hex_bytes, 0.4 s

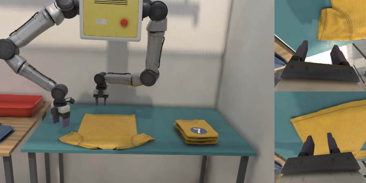R -213 562 1551, 0 100 1, 100 0 5, 41. L -386 569 1240, 0 100 0, 83 0 -55, 69. Base. Camera 668, 1 29 96, 100 -5 0

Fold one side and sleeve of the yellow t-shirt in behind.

80080080080080080091B8C190580180080080044580194B805
